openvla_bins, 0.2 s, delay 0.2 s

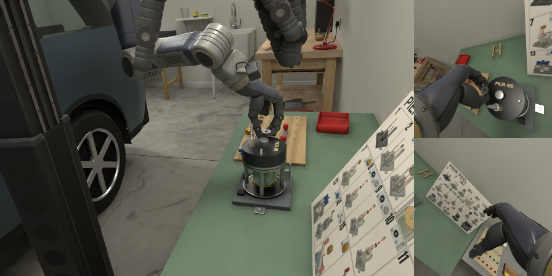R 4 -71 250, 8 91 42, 99 -4 -11, 96, tips 15 -12 123, 21 106 124, 4 106 125, -13 107 122, -28 104 102. L 139 -18 717, 9 91 41, -90 25 -35, 16, tips 15 -30 125, 25 -61 126, 6 -62 125, -10 -41 57, -22 -42 51. Base. Camera 1288, -8 -91 -42

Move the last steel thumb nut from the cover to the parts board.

128 128 128 128 128 128 255 128 128 128 128 128 128 128 128 128 128 128 128 128 128 128 128 127 128 122 73 103 4 128 128 128 128 128 128 128 128 128 128 126 127 128 128 128 128 128 128
